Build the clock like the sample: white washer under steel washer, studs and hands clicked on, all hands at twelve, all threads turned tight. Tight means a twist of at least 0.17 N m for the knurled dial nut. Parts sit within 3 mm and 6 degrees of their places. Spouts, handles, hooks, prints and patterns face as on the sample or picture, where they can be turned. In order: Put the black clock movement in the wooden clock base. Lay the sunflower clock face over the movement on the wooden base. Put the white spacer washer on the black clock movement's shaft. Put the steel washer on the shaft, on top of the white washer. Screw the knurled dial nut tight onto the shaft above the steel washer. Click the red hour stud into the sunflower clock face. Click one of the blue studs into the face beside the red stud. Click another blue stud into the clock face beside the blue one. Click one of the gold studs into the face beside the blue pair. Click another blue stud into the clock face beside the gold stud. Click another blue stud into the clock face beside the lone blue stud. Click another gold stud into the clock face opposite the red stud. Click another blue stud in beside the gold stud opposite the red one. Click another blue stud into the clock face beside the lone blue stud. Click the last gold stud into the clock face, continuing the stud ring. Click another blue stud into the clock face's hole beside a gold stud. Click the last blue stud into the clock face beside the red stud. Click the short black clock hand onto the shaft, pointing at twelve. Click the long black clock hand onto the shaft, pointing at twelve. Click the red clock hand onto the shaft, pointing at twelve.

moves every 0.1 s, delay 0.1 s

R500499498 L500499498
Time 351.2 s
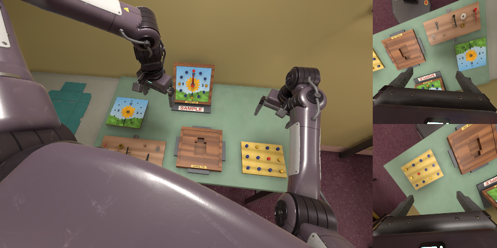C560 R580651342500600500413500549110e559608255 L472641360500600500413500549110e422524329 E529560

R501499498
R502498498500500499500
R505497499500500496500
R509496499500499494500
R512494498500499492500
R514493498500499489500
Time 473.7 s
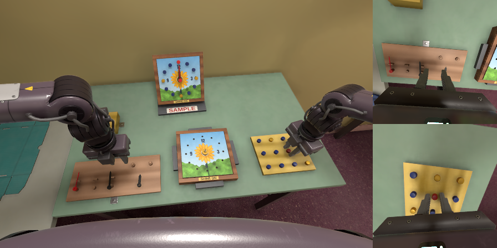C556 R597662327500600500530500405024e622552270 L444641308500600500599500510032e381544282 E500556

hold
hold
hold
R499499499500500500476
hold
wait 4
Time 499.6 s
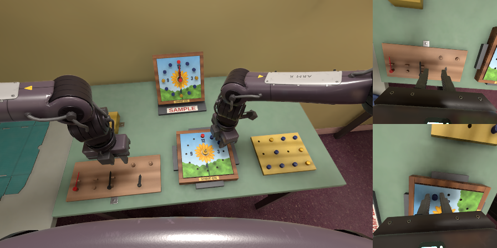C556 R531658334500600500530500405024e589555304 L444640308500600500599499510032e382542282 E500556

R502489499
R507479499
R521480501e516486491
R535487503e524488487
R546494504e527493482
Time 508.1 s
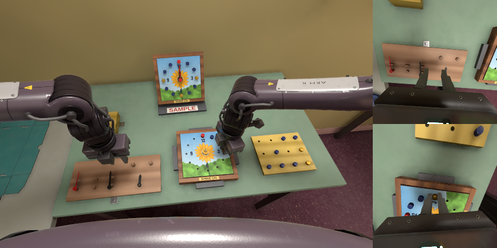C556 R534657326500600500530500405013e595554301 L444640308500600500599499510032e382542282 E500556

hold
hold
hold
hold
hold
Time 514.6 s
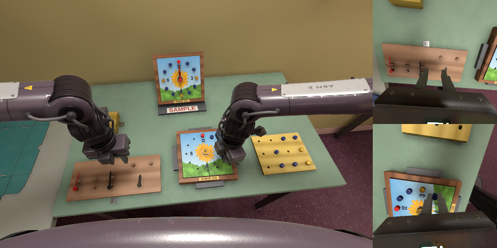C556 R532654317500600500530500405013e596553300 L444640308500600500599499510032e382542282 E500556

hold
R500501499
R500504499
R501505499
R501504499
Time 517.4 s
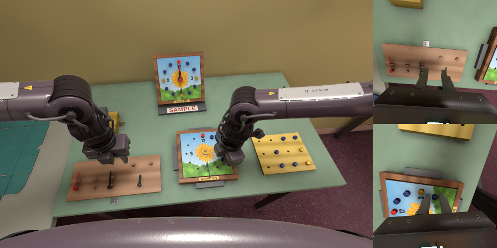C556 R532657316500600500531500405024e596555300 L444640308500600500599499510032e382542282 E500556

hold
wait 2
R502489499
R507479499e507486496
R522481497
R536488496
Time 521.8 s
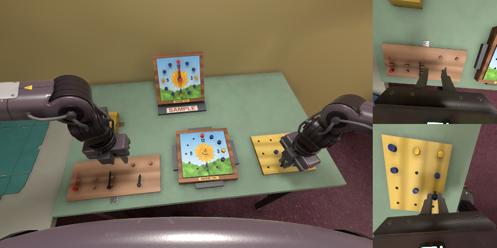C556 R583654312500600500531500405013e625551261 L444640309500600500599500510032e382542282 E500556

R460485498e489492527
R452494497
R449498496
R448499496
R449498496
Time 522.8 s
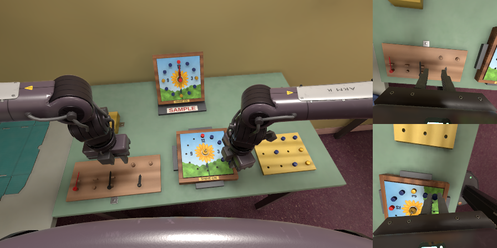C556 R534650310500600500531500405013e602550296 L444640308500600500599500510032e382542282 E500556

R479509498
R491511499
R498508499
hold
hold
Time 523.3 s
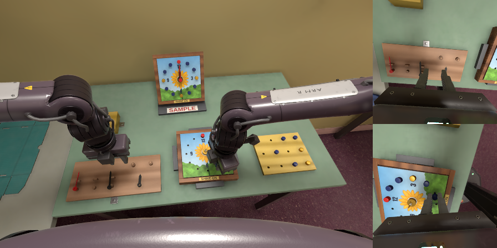C556 R526654309500600500531500405013e592554302 L444640308500600500599499510032e382542282 E500556

R501499499
hold
hold
hold
R502500499
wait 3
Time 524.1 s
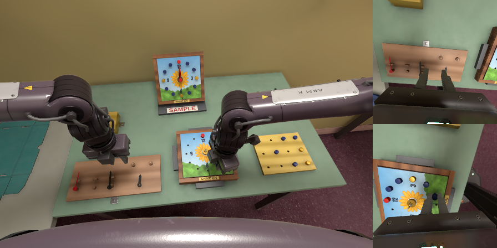C556 R526654309500600500531500405013e592554302 L444640308500600500599499510032e382542282 E500556

R500501499
R500503499
R501505499
R501505499
R501504499
R500504499
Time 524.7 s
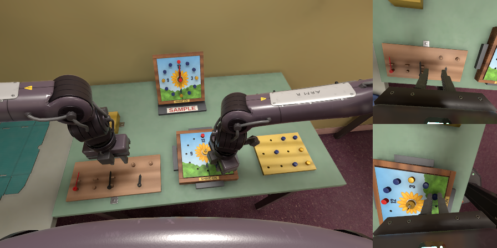C556 R526656309500600500531500405013e592555302 L444640308501600500599499510032e382542282 E500556

hold
hold
hold
R501504499
R501508499
R501511499
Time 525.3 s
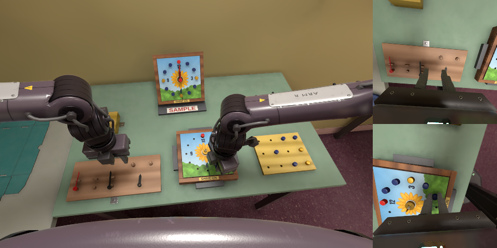C556 R526657310500600500531500405013e592556303 L444640309501600500599499510032e382542282 E500556

R501513499
R501513499
R501512499
R501506499
R501501498
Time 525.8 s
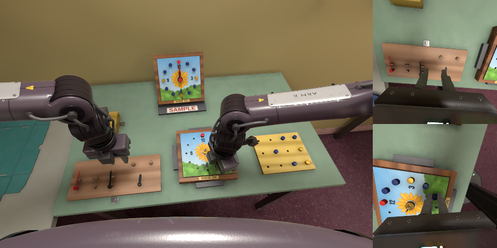C556 R526657310500600500531500405013e592556303 L444641309501600500599499510032e382542283 E500556

R501499498
hold
hold
hold
R501499499500500500511
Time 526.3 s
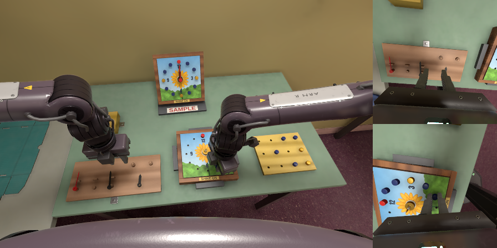C556 R526657309500600500531500405013e592556302 L444640308501600500599499510032e382542282 E500556

hold
hold
hold
hold
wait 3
R502489499e501491500
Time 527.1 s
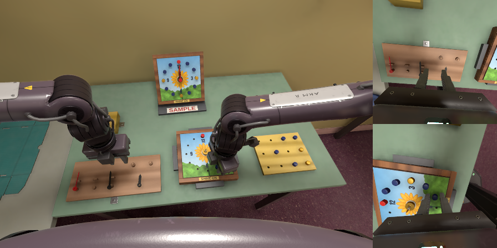C556 R526657309500600500531500405024e592556302 L444640308501600500599499510032e382542282 E500556

R506480499
R519481500
R533487501
R545493502
R550498503
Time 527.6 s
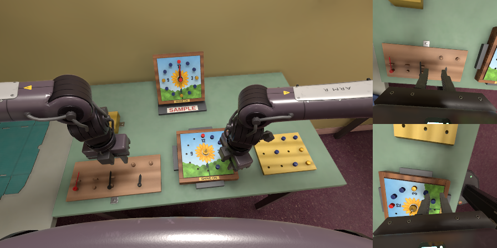C556 R537649310500600500531500405024e601550297 L445640308501600500599499510032e382542282 E500556

R551501502e533496466
R550501502e529495464 Le500503501
R550501503
R550500503
R550500502
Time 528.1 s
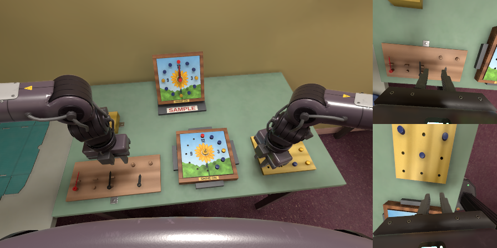C556 R565650312500600500531500405024e619549276 L444640308501600500599499510032e382543282 E500556

R550500502
R550500502
R550500503
R549500503
R548501502
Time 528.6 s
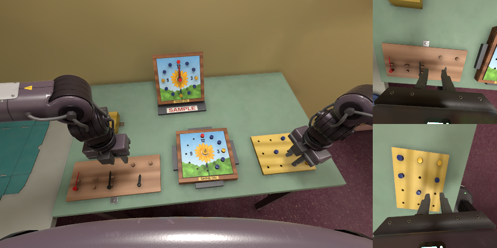C556 R595650314499600500531500405024e627550255 L444640309500600500599500510032e381543282 E500556

R543505502
R534510502
R520514501
R508517500 L499500499
R501515499
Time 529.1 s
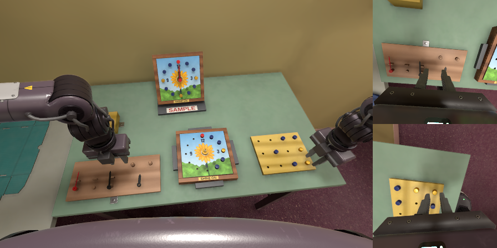C556 R611656315499600500531500405024e628552251 L444640309500600500599500510032e381543282 E500556

R499511499
R499508499
R499507499
R499504499
hold
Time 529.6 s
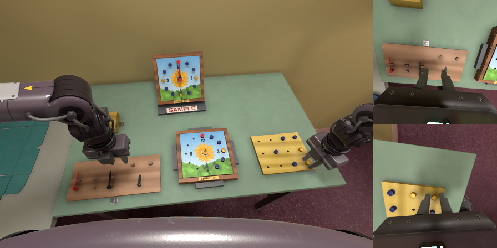C556 R611662315500600500531500405024e627553254 L444640309500600500599500510032e381543282 E500556

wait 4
R498498499
hold
hold
hold
R499499499500500500476
hold
hold
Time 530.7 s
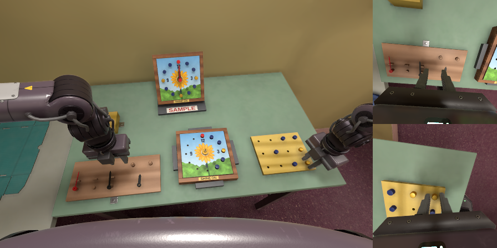C556 R611662315500600500531500405024e627553254 L444640309500600500599500510032e381543282 E500556

hold
hold
hold
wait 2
R499488499
R497478499
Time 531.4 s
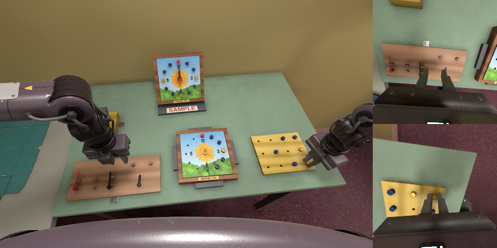C556 R611662315500600500531500405013e627553254 L444640309500600500599500510032e381543282 E500556

R486474498
R473475496
R460484496
R452494495
R449498494e495498525
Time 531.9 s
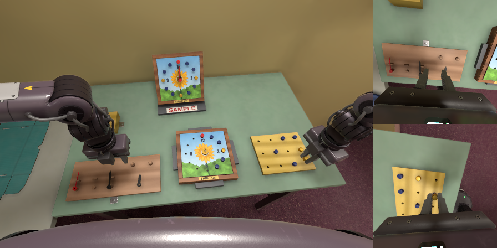C556 R600650314500600500531500405013e628551253 L444640309500600500599500510032e381543282 E500556

R448499494e492497529
R449499494e490498532
R449499494e485500535
R449499494e483499539
R449498494
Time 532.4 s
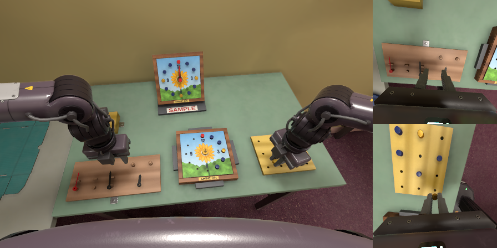C556 R572650311500600500531500405013e623550268 L444640308500600500599500510032e381543282 E500556

R449498495
R449499495
R449499494
R449499494e461503538
R450498494e459502535
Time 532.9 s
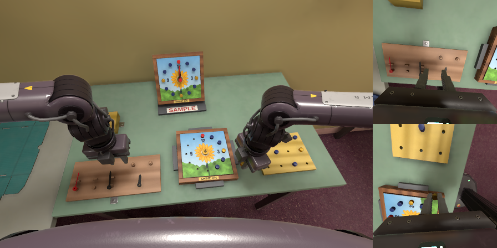C556 R544650309500600500531500405013e608552290 L444640308500600500599500510032e382543282 E500556

R453499495
R459502495
R466504496
R480509497
R491512498
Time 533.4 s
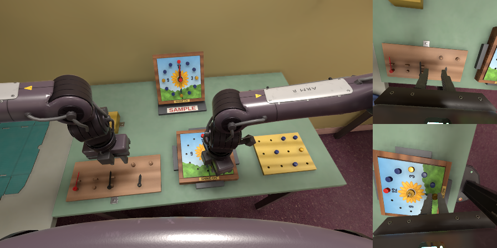C556 R519650306500600500531500405013e588555305 L445640308501600500599499510032e382543282 E500556

R498508499
hold
hold
hold
hold
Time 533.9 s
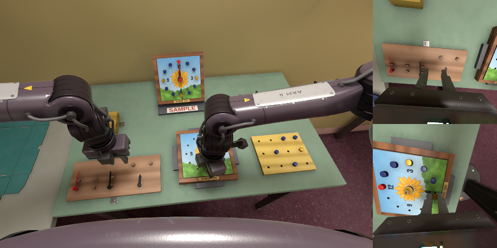C556 R517654306500600500531500405013e585557306 L444640308501600500599499510032e382543282 E500556

R501500499
R502500499
R502501499
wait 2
R501499499
hold
R501500499
R501502499
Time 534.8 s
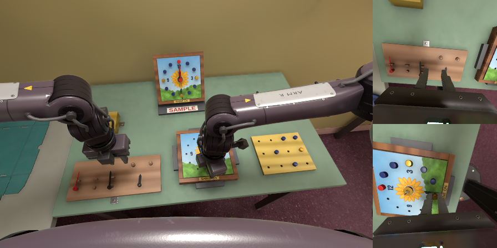C556 R517654306500600500531500405013e585557306 L444640308501600500599499510032e382543282 E500556

R501504498
R501505498
R501505499
R501505500
R501505499
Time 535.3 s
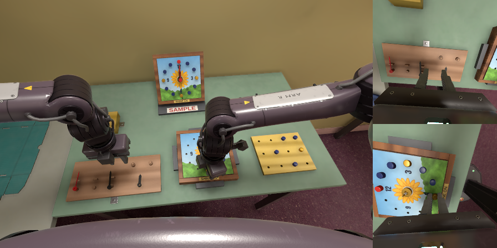C556 R517656306500600500531500405013e585559305 L444640308501600500599499510032e382543282 E500556

hold
hold
R501499499
hold
hold
hold
R501499499500500500511
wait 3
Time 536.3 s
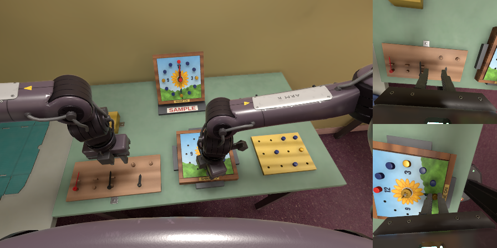C556 R518657306500600500531500405013e585559305 L445640308501600500599499510032e382543282 E500556

hold
hold
R500500499
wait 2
R503489500
R508479501e506479499
R523481505e517474493
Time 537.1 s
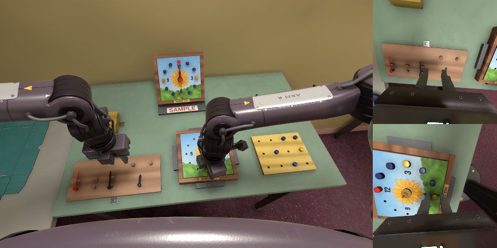C556 R518654306500600500531500405024e587555305 L444640308501600500599499510032e382543281 E500556

R538488509e532482483
R548495512e540491476
R553499514e539494472
R554501515e537497469
R553500515e533501468
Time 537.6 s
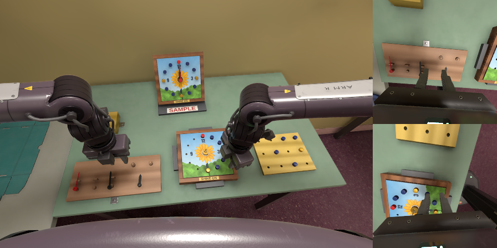C556 R538650312500600500531500405024e603549295 L444640308501600500599499510032e382543282 E500556

R553500514e529501468
R552500514e522499472
R552501514e519499474
R552501515e515499477
R548504513e510500483
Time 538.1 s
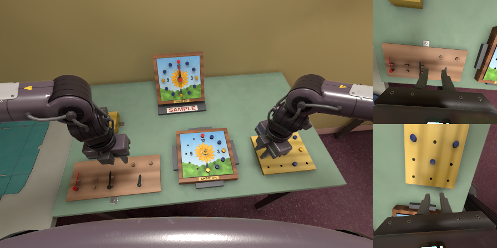C556 R567650321499600500531500405024e618549277 L444640308500600500599499510032e382543282 E500556

R539508511e506502490
R524514507501500499500e502504498
R510518502
R502517500
R499512499
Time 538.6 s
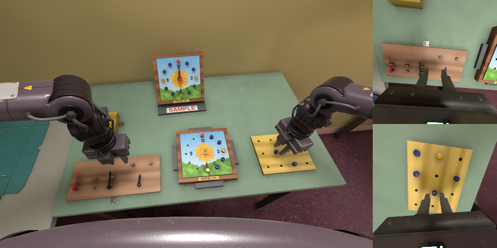C556 R585657326500600500531500405024e621550272 L444640308500600500599500510032e381543282 E500556

R499509499
R500507499
hold
R499500499
R499499499
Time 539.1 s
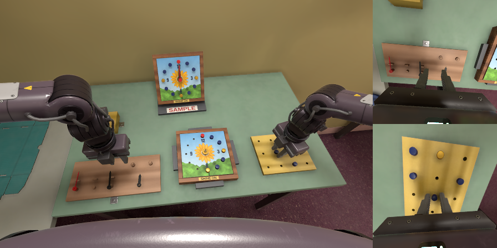C556 R585662326500600500531500405024e620552274 L444640308500600500599500510032e381543282 E500556

hold
hold
hold
R499499499
hold
R499498499
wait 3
R499500499500500500476
hold
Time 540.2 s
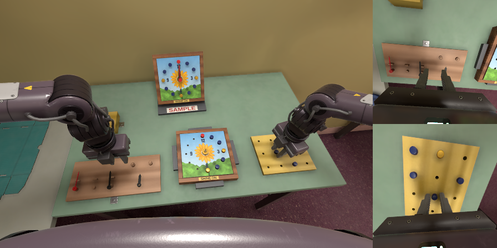C556 R585661326500600500531500405024e620552274 L444640308500600500599500510032e381543282 E500556

R500499499
hold
hold
hold
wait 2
R499487499
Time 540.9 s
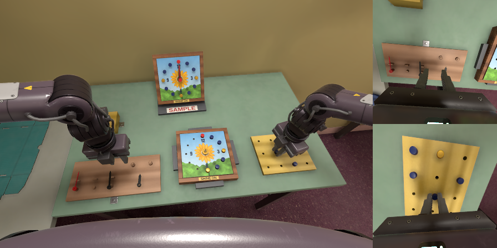C556 R585661326500600500531500405013e620552274 L444640308500600500599500510032e381543282 E500556

R496476498
R483473495
R468477492
R456486489e489495519
R449494488e484497526
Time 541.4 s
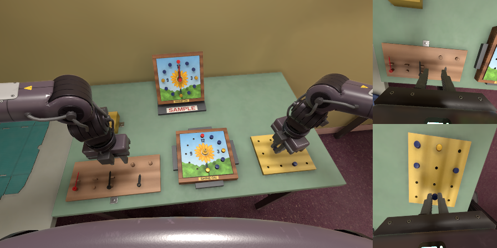C556 R575651324500600501530501405013e619549276 L444640308500600500599500510032e381543282 E500556

R447499487e480501530
R447499486e476502531
R446498486e473503533
R447499486e468504533
R447499486e466504533
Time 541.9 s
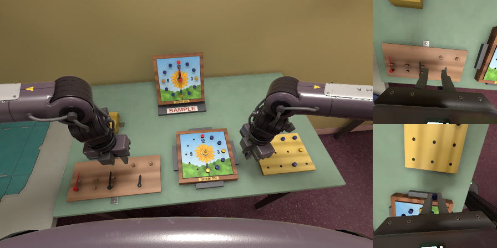C556 R549650317501600500531500405013e609550289 L444641308500600500599500510032e382543282 E500556

R447498486e461504531
R448498486
R449499487
R455501489
R463504490
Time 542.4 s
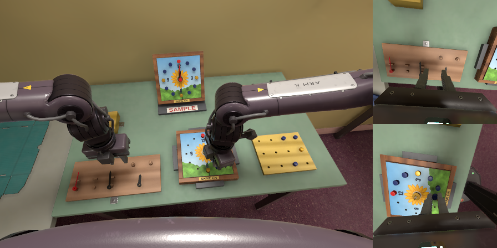C556 R517649310501600500531500405013e583553307 L445640308500600500599499510032e382543281 E500556

R477509493
R489512497
R497508499
hold
hold
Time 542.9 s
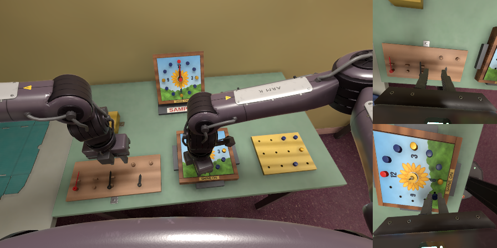C556 R508653308500600500530500405013e576557309 L445640308501600500599499510032e382543281 E500556

hold
hold
hold
R502500499
hold
R502499499
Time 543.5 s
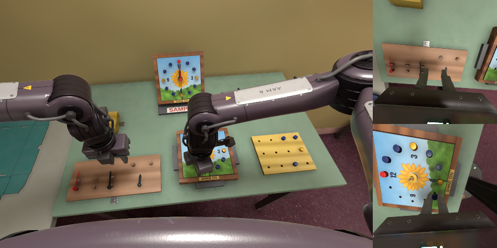C556 R508654308500600500531500405013e576557309 L445640308501600500599499510032e382543281 E500556

hold
hold
hold
R501502500
R501504500
R501505499
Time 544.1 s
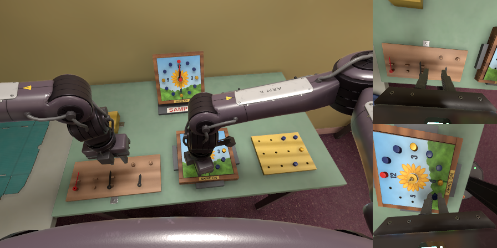C556 R509654308500600500531500405013e576557309 L445640308501600500599499510032e382543282 E500556

R501505499
R501505499
R501504499
hold
R500501499
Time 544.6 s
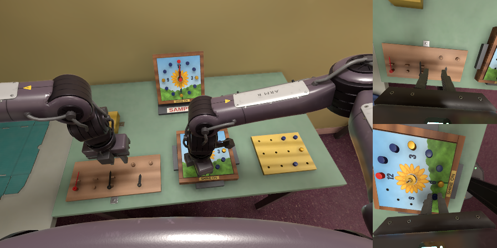C556 R509657308500600500531500405013e576558309 L445640308501600500599499510032e382543282 E500556

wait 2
R501505499
R501508499e498502500
R501511499
R500513499
hold
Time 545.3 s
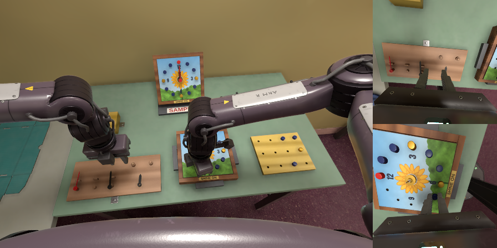C556 R508658309501600501531500405013e575559310 L444641309500600500599499510032e382543283 E500556

hold
R500507499
R500501499
R500500499
R500499499
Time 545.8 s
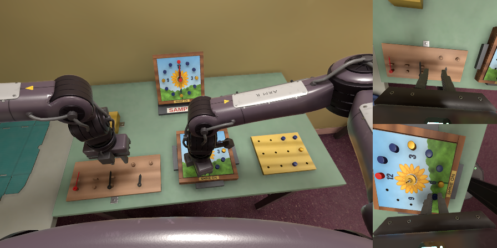C556 R508657308501600500531500405013e575558309 L445641309501600500599499510032e382543282 E500556

hold
R501499498
R501499498500500501511
hold
R501499499500500500500
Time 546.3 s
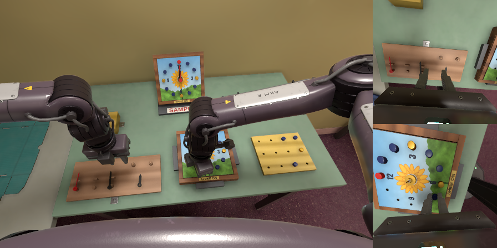C556 R509657308500600500530500405013e576559309 L445640308501600500599499510032e382543281 E500556

hold
R500500499
hold
hold
hold
R503488499
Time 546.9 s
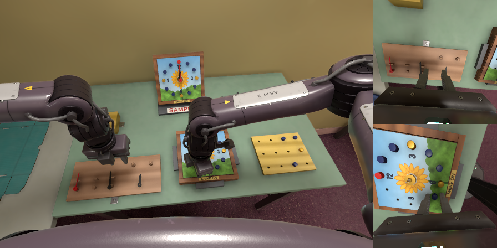C556 R508657308500600500530500405024e576559309 L445640308501600500599499510032e382543282 E500556

R508478499
R523480501
R538488502
R548495502e542488481
R553499502e545490475
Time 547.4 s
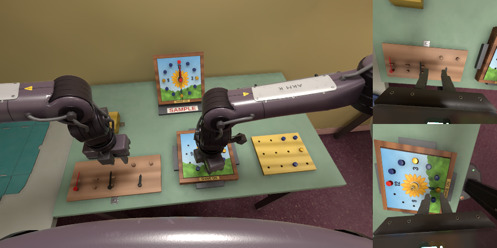C556 R518650309500600500530500405024e586554306 L445641308501600500599499510032e382543282 E500556

R554500502
R553500502
R553501503
R553501503
R553500503e529497463
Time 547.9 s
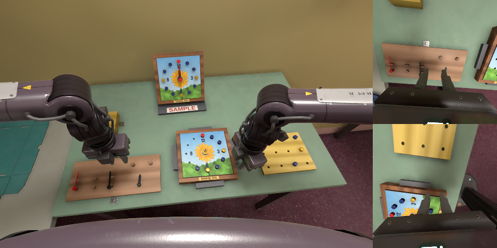C556 R547649310500600500530500405024e610550288 L444640308501600500599499510032e382543281 E500556

R553500502e525496462
R552501503e521498463
R552501503
R553500502
R551501502
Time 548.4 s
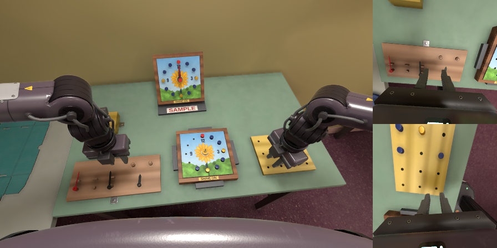C556 R579650312499600500530500405024e626550261 L444640308500600500599500510032e381543282 E500556

R546504503
R538508502
R523514501
R509518500
R502516500
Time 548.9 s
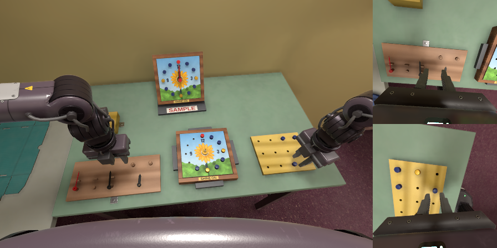C556 R598655314499600500530500405024e627551255 L444640309500600500599500510032e381543282 E500556

R500512499
R499509499
R499507499
R499503499
hold
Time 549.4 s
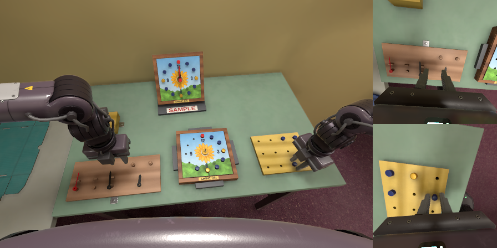C556 R599662314500600500530500405024e627553257 L444640309500600500599500510032e381543282 E500556

hold
hold
R499499499
R498499499
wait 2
R499499499
